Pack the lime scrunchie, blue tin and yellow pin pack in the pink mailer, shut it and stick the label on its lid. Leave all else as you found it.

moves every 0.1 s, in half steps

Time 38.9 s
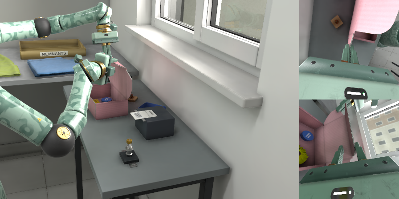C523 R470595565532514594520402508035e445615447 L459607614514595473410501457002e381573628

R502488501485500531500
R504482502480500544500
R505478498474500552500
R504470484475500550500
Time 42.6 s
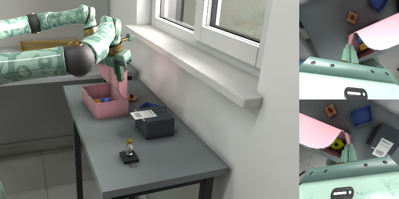C523 R478606553518595527583500444002e457562467 L454607607531595498491501400002e370569634

R479500515503570497500 L497502475500434496500
R476504512508566490500 L495506476503438488500
R474508506513558484500 L488510476506444481500e503500499
R470514499518540473500 L479518476509458469500e489514506
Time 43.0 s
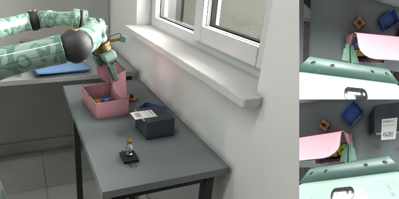C523 R473607556534592520551500414002e454554473 L453607602536592514532501405002e372566633

R469520491522524463500 L473524482514476460500
R470526488522512457500 L469530485518488456500
R475528487519504458500 L472532489518496457500
R479526489516502466500 L477528493516498466500
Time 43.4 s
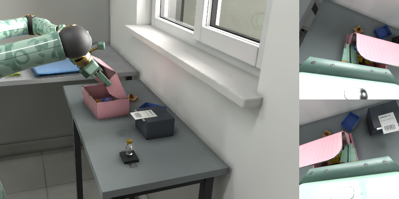C523 R466613554563572529539503408002e454553473 L447613597562572531546498411002e366573636

R484520491513502475500 L483522495513498475500
R492512494507502483500 L488516497506500485500
R495506496504502491528 L494508500504500491500
L496504500
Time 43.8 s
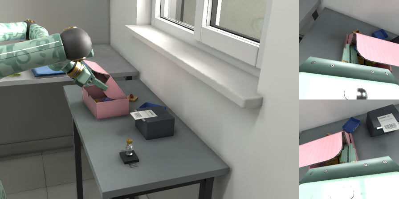C523 R463616553573560533539503408010e453555475 L444616596572560535546498411002e364579636

L498502499
R500500500500500500500
hold
hold
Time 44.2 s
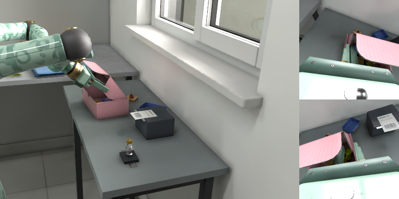C523 R463616553573560533539504408030e453555475 L444616596572559536546498411002e364579636

hold
R491492496
R478482491
R457464482
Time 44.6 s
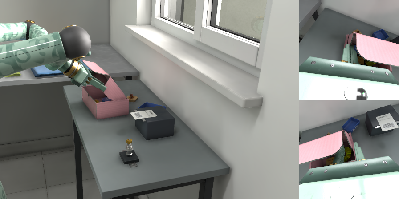C523 R460614551573560533538504408030e453553475 L444616596572559536546498411002e364579636

R439448475499500502500
R426432474494500508500
R428426481489498517500
R455434503482496534500
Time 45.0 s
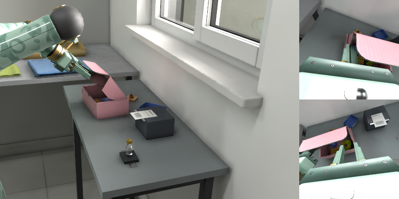C523 R446600547567568530540502408030e449540474 L444616596572559536546498411002e364579636

R489444528476494548540
R522456550474494552540
R539468562476494553540
R540492564477496551530
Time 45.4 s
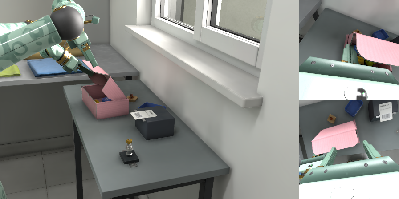C523 R451591558534593516542500409096e448541476 L444616596572559536546498411002e364579636

R535516562478498549500
R527530555481498542500
R520532545484498534500
R511532531488498523500
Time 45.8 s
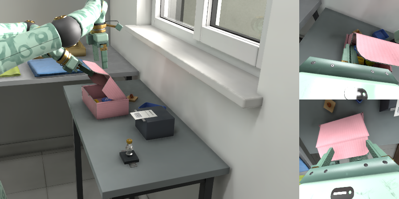C523 R457597569504600503544501410100e442550495 L444616596572559536546498411002e364579636

R506530518493500512500
R504524506498500506500
R501518503 L500502500498500499528
R500510500
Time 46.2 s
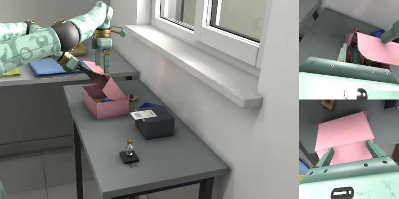C523 R457602571499600501544501410100e439555500 L444617596572559536546498411029e364579636

R500504500
hold
L498496499
L493492495
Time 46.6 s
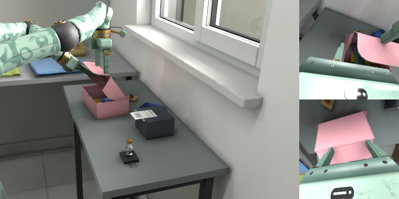C523 R457602571500600500544500410100e439555500 L444616596572560536546497411030e363579637

L482486491499500502500
L468476483497504512500
L457472478495510524500
L461480479490516539500
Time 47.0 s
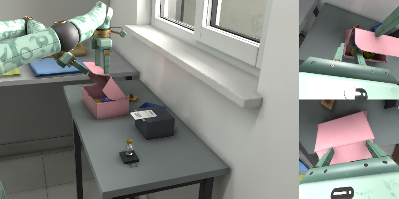C523 R457602571500600500544500410100e439555500 L437612592566569530542500409030e362575637

L468492484485524552500
L466494494479532550500
L463490506476536538500
R496504498 L463484528477534514500
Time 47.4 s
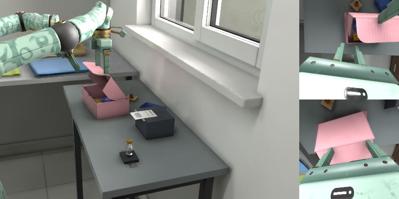C523 R457602571500600500544500410100e439555500 L430610592546589509523498403030e355569640

R491510496 L469478548477530493500
R482520492 L495474559477528488500
R475530487 L526472563478528491500
R474540485500500500500 L561476562480522496500
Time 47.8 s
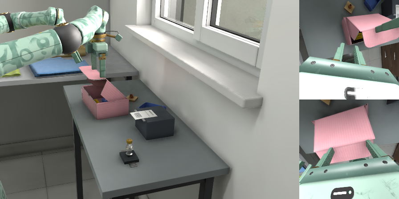C523 R453607569500600501544500410100e442556497 L431605606549585480499478402030e337571642

R472548484 L587480562485516500500
R473548487 L604478547484516502500e593498491
R480542490 L610480526481518505540
R488528493 L608496491481522505540
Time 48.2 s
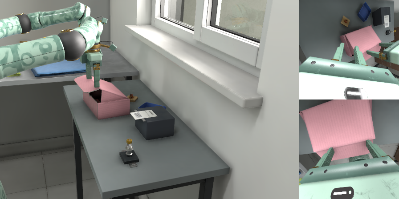C523 R448616566500600501544500410100e446560493 L453601614542582461487463408047e355572640

R493516495 L603520456481526503540
R497508497 L593536428483528499537
L575544414486528498500
L540554424490522498500
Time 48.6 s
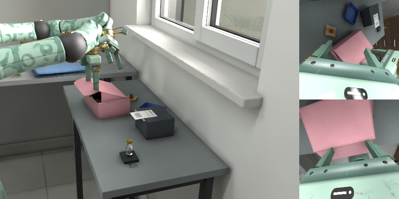C523 R448618566500600501544501410100e446561493 L470609599532576443469451418099e379577629

L507562440494514498500
L482566460
L469564474
L470550483
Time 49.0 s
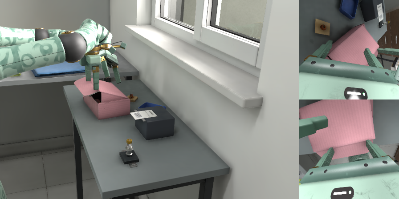C523 R448618566500600501544500410100e446561493 L467623592530575441466451420099e378585628

L477534488
R500494500 L484522491
R502488501 L490516494
R507480505
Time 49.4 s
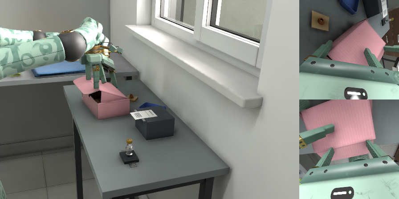C523 R448616566500600501544500410100e446560493 L464628590531575441466451420099e375588629

R512472507
R511472505 L498500499
R507480503
hold
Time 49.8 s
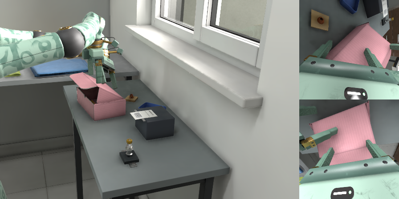C523 R450611567500600501544500410100e445558494 L464628590530575441466451420099e375589629

hold
R500498500
hold
hold
R498494499
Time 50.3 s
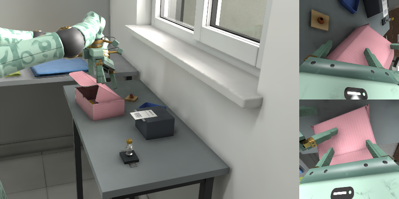C523 R450611567500600501544500410100e444558494 L464628590530575441466451420099e375589629

R498488499
R498476499
R497468497500498500500
R492478492500492500500
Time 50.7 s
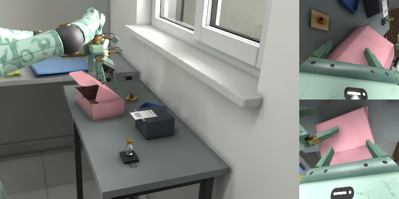C523 R450608567500600501544500410100e444555494 L464628590530575441466451420099e375589629

R485498489500490500500
R480522485500492500500
R475540483
R473548482
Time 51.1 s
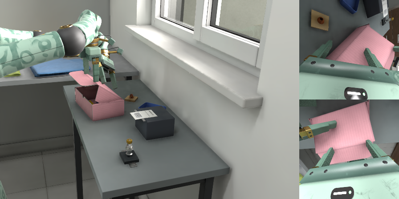C523 R447609565500600501549500413100e446557491 L464628590530575441466451420099e375589629

R476552486
R480550490
R488542493
R493528495
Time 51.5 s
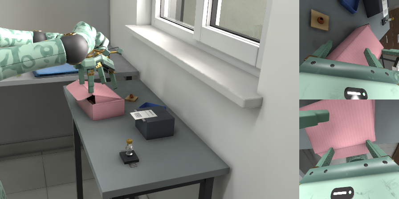C523 R442621562500600501549501413100e448562489 L464628590530575441466451420099e375589629

R497516497 L496498498
L493498497500498500500
R498502499 L489500495500496500500
L484500496500496500500e483494510
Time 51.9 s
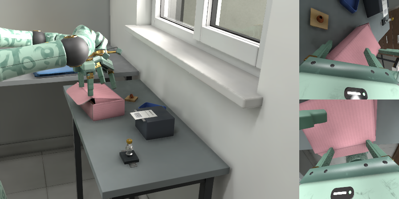C523 R442623562500600501549501413100e449563489 L463628590531575441466451420099e373589630

L482498492499496502500e482492512
L483496493499494502500
L485500494
L486498496500496500500
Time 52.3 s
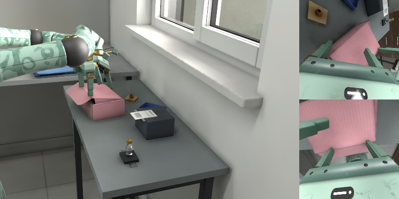C523 R442623562500600501549501413100e449563489 L459628588533575442470450419099e370588632

L488498497
hold
L496500498
hold
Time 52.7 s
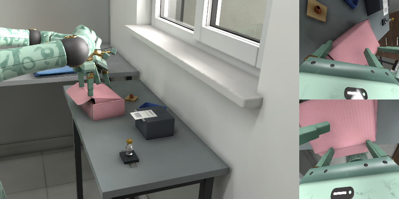C523 R442623562500600501549501413100e449563489 L458628588533575443471450418099e368588633

hold
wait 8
R500496500
R502488501
R506476502
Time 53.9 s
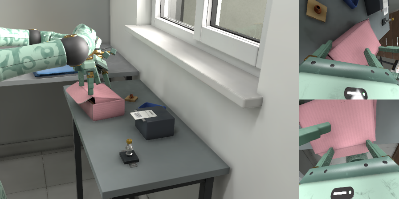C523 R442621562500600501549501413100e449563489 L458628588533575443471450418099e368588633

R507464505
R512456507
R514454508
R512464507
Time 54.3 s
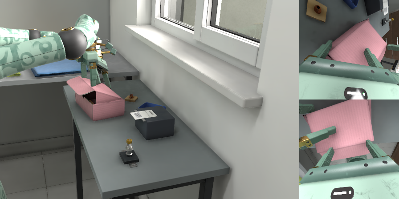C523 R445612564500600501549501413100e447558490 L458628588533575443471450418099e368588633

R508480506
R506490502
hold
hold
R498500499
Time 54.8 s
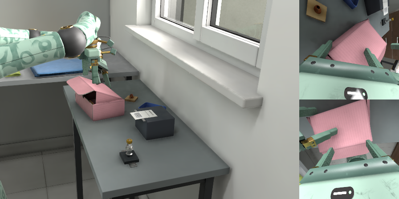C523 R446611564500600501549500413100e446557491 L458628588533575443471450418099e368588633

hold
hold
R491498496 L498498499500498500500
R482496491
R468496484
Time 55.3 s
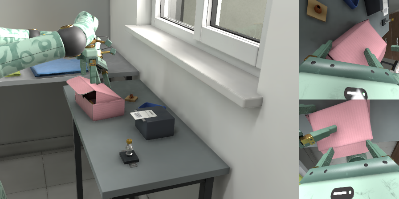C523 R443611563500600501549500413100e447556490 L458628588534575443472450418099e368588633

R453496476 L499500497
R441498469500498500500
R433504468
R437520470e507504488
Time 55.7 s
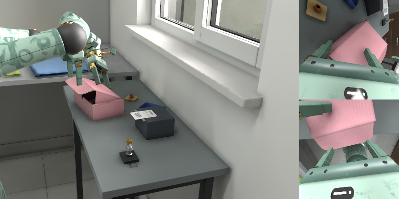C523 R432611558500600501550501414100e448553486 L458628588534575443472450418099e368588633

R446536473e507516494
R468550484e506530500
R487556495
R503540503
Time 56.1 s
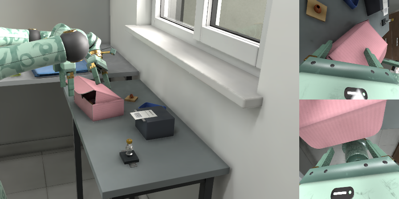C523 R425622554500600501550501414100e450558486 L458628588534575443472450418099e368587633

R512520507
R514506508
R512502507 L498498499500498500500
R516508509 L499496502499496502500
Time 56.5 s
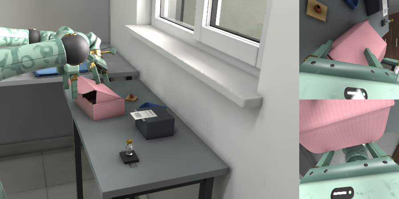C523 R427624556500600501550501414100e450561486 L458628588534575443473450418099e367587633

R520514510 L499496502498494504500
R523514512502500494500 L499496502498494506500
R524510514506502492500 L497496501498494506500
R526508515506502490500 L497496501498494506500
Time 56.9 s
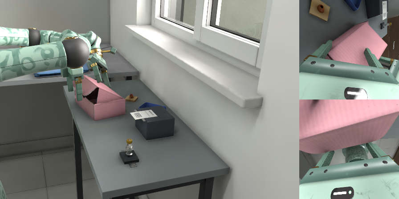C523 R431627558502600502551501414100e450564487 L458627589535574443478447418100e367587634

R532504517507502488500 L498496499498494506500
R534500518507502488500 L498496499498496506500
R532496516507504488500 L496498498500496504500
R531496515506504490500 L496500498500498504500
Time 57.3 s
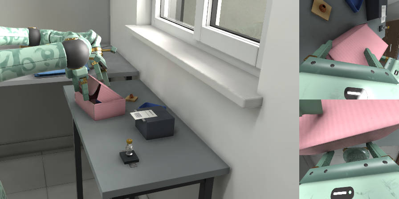C523 R437628562510599506551500414100e449565488 L458625590535574443484445418100e367586634

R527494513506502492500 L496502498
R520494510505502493500 L496506498501500503500
R510494506
L497506497504504500500
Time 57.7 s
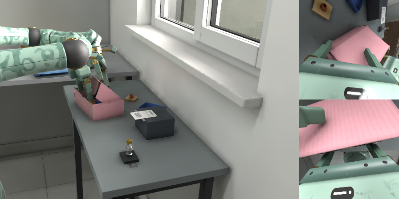C523 R441628564514599508551500414100e449565488 L458625590535574442486443419099e367586634

R504496502503502499500 L498506495505506498500
L496508494504506495500
L494510493505508493500
L494512493508512492500
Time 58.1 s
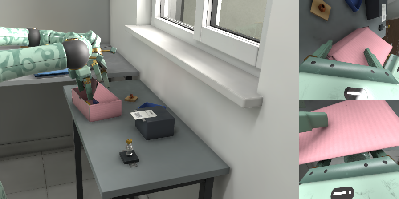C523 R441628564515599509551500414100e449565488 L458626589535574443481446418099e367586634

L497512492508516490500
L498514490508516490500
L498514490508514490500
R498496499 L497514492508514490500
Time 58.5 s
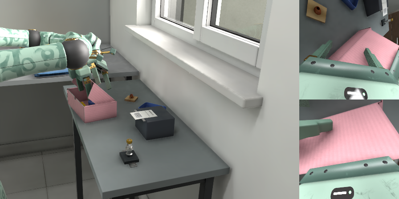C523 R441628564515598509551500414100e449565488 L458628588535574443469451418099e367588633

R495496496 L497514492508514492500
R495496496 L496516494507510494500
R495496496 L496516494506508496500
hold
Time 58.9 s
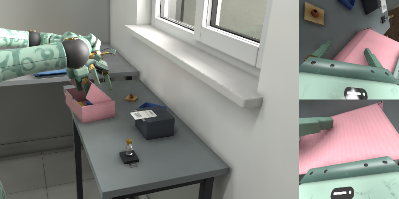C523 R439628563515598510551501414100e449564488 L458629587535573442463454419099e367589633

hold
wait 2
L498504499
R500498500 L502500501
R499498497 L507490505504498502500
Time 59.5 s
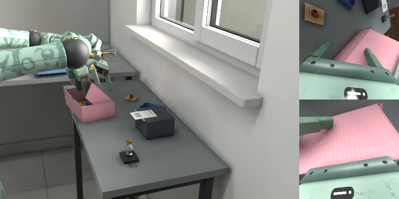C523 R439628563515598510551501414100e449564488 L459629588534574442463454419099e368589633

R493496495 L511482509500494506500
R482494491 L514480512495486511500
R471494486 L515480515492480514500
R461494479 L513484516492482514500
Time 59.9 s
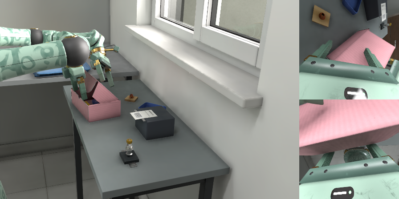C523 R436627561515598510551501414100e450563487 L462625590534575443475449418099e371587632

R456496475 L510488513493486512500
R456502475 L506492507495490507500
R458510476 L503494503497494503500
R470522483e501514503
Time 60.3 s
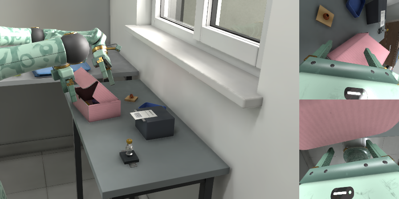C523 R426628555515598510550501414100e450560486 L463623592534574443485444418099e372585632

R486534492 L500498500
R500530500
R507518505
R508508506
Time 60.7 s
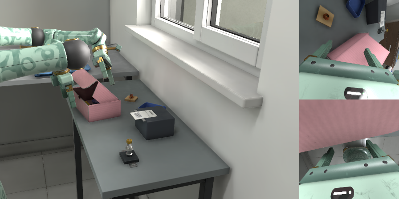C523 R426634556515598509550501414100e450565487 L463623592534574443485444418099e372585632

R511502505
R516498509
R520498510
R522500514
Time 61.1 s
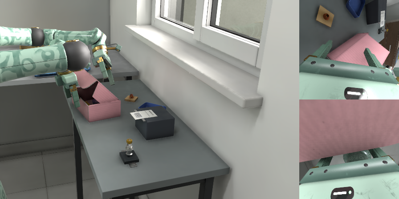C523 R430634558515598509550501414100e450566487 L463623592534574443485444418099e372585632

R524500514
R522498514
R522498514
R524498514
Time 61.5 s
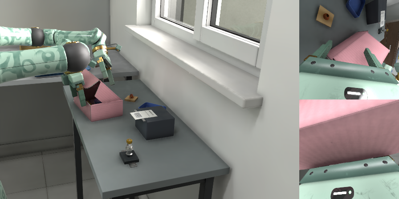C523 R435634561515598509551501414100e450567488 L463623592534574443485444418099e372585632

R525500513
R521500511
R516498509
R510498506
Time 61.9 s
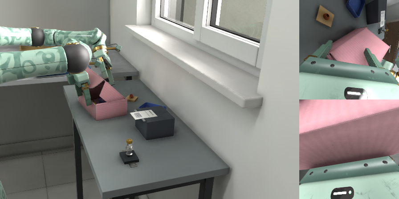C523 R439634563515598509550501414100e449568488 L463623592534574443485444418099e372585632

R505500504
R502500501
hold
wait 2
R498498499499500497500
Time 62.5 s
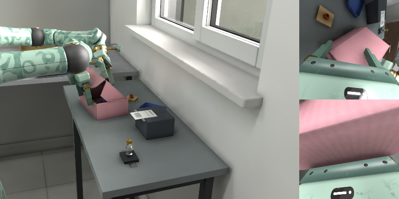C523 R440634564515598509551501414100e449569489 L463623592534574443485444418099e372585632

R498496499495500496500 L497500501
R498490499492502494500 L495500502
R498486499489504491500 L494502504
R496484498486506488500 L492504503
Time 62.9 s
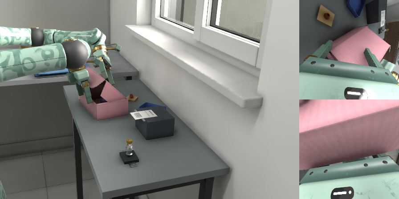C523 R440632564518598505550495413100e447566492 L463624593534574443485444418099e371585632

R495482496483506484500 L490506502
R497480497483504484500 L490506498502502501500
R498482499484504487500 L491508496
R498486499487504490500
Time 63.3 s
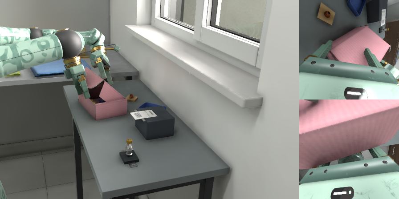C523 R439629563528596492545479413100e441560500 L461624593534574443485444419099e370586633

R503490499492502492500 L493510495503502499500
R504494502495498496500
R506498500499496497500
R507502503498490499500
